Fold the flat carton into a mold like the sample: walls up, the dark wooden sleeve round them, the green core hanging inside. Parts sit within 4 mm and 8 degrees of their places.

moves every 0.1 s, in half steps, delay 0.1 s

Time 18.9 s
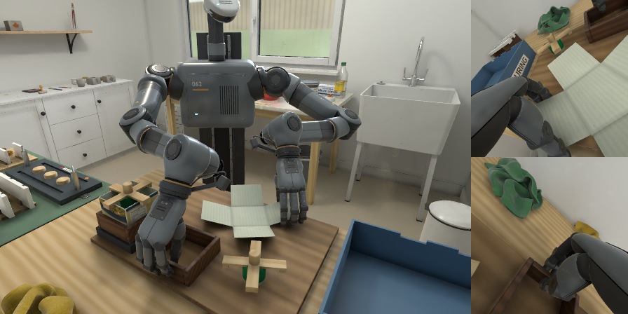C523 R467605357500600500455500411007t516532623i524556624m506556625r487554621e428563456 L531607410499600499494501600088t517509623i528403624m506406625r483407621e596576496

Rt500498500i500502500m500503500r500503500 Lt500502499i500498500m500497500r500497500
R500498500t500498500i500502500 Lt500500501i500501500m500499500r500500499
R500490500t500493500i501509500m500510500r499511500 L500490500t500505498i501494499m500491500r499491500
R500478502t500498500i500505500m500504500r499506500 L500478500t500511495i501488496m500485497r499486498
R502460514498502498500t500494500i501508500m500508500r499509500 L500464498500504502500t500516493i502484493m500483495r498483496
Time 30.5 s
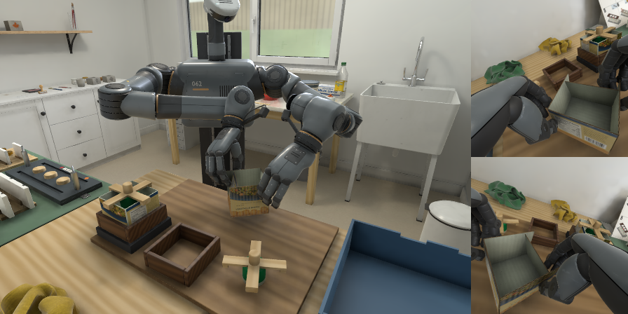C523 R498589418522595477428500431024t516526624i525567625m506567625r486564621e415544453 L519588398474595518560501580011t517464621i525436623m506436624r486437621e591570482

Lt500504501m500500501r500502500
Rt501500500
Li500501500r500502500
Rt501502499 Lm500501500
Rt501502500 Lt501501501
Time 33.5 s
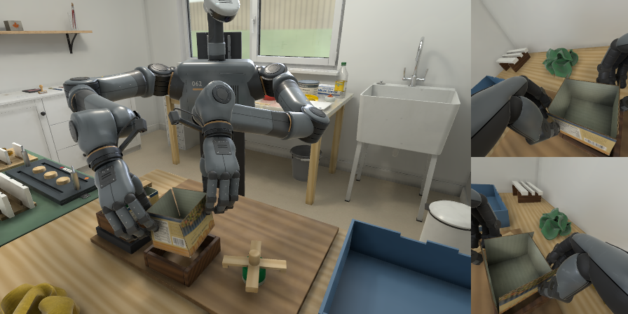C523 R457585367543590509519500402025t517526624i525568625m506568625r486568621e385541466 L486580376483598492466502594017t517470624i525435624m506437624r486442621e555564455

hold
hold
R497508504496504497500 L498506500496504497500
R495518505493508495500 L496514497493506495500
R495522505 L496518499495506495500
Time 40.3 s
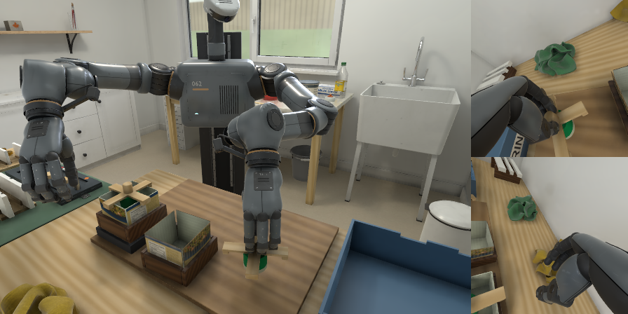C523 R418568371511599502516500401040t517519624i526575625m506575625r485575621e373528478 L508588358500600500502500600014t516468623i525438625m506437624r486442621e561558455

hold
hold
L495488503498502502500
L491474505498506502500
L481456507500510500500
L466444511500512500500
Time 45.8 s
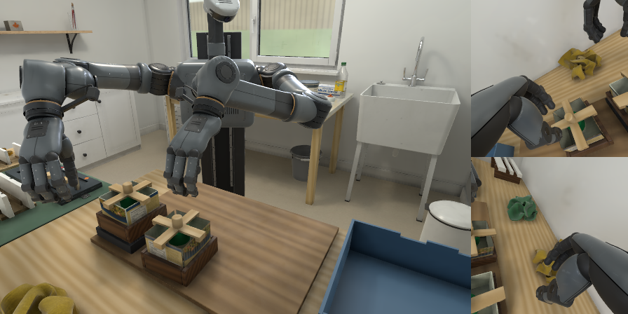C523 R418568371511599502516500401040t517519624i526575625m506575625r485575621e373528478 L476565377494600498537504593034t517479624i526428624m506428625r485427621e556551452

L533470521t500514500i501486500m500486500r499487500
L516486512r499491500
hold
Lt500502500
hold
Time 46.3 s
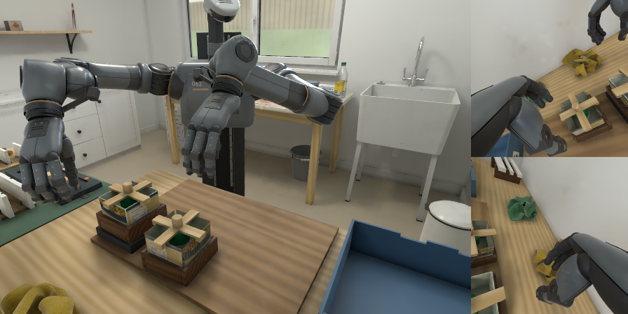C523 R418568371511599502516500401040t517519624i526575625m506575625r485575621e373528478 L484558382494600498537504593068t517496624i527410625m506410625r484411621e563550454

hold
hold
hold
hold
hold
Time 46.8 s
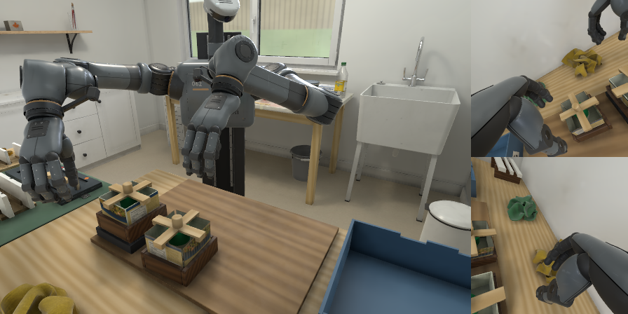C523 R418568371511599502516500401040t517519624i526575625m506575625r485575621e373528478 L484558382494600498537504593070t517497624i527410625m506410625r484410621e563550454

hold
hold
hold
hold
hold
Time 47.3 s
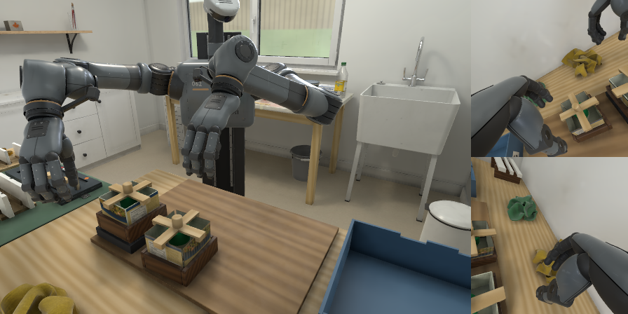C523 R418568371511599502516500401040t517519624i526575625m506575625r485575621e373528478 L484558382494600498537504593070t517497624i527410625m506410625r484410621e563550454

done
